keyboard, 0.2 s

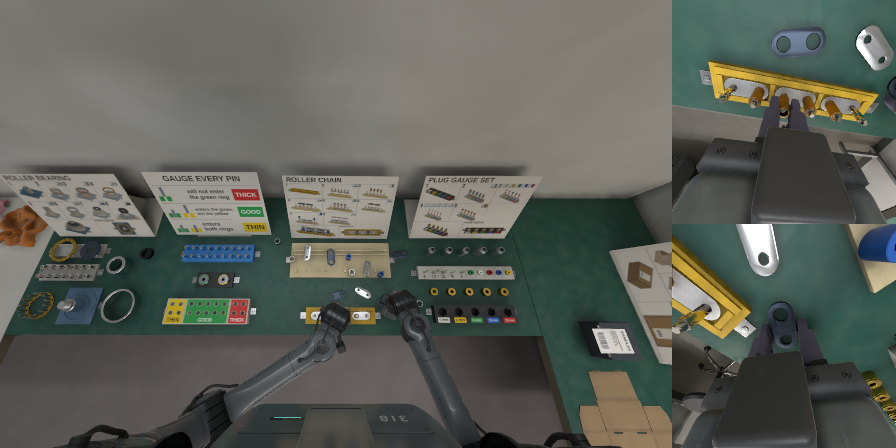R 202 938 23, 0 100 0, 51 0 86, 38. L -2 890 -14, -1 100 1, 100 1 0, 16. Base. Head 0 69. Camera 950, 0 93 36, 100 0 0

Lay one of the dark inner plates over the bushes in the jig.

R> x14 L> f8 x7
